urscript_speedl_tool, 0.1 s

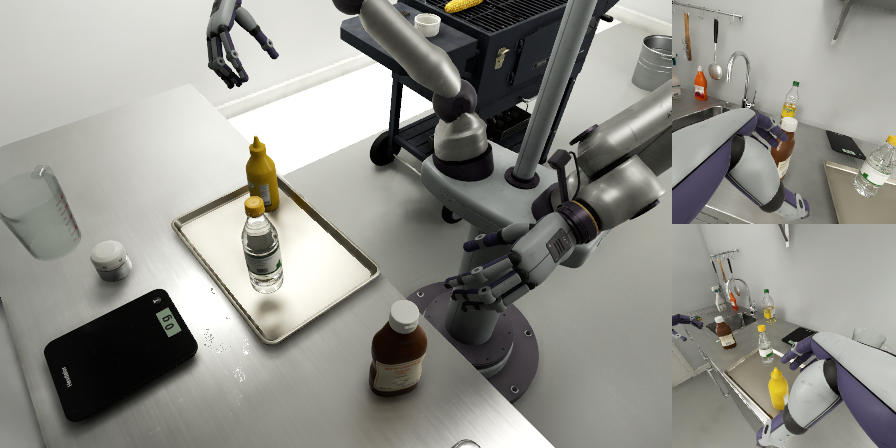R -165 490 921, 54 79 -30, -49 0 -87, 96, tips 17 -5 137, 28 108 138, 5 107 138, -17 108 134. L 189 577 469, -75 62 22, 40 17 90, 88, tips 17 1 137, 27 -103 138, 6 -104 138, -17 -105 134. Camera 768, -1 72 70, 100 1 0

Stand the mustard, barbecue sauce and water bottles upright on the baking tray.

speedl(in_tool([0.000, 0.000, 0.000, 0.00, 0.00, 0.00]), a=5) # right
rq_move(22) # right
set_thumb([0.000, 0.000, 0.000]) # right
set_index([0.000, 0.000, 0.000]) # right
set_middle([0.000, 0.000, 0.000]) # right
set_ring([0.000, 0.000, 0.000]) # right
speedl(in_tool([-0.042, -0.063, 0.024, 0.21, 0.09, -0.26]), a=5) # left
rq_move(42) # left
set_thumb([0.000, 0.000, 0.000]) # left
set_index([0.000, 0.000, 0.000]) # left
set_middle([0.000, 0.000, 0.000]) # left
set_ring([0.000, 0.000, 0.000]) # left
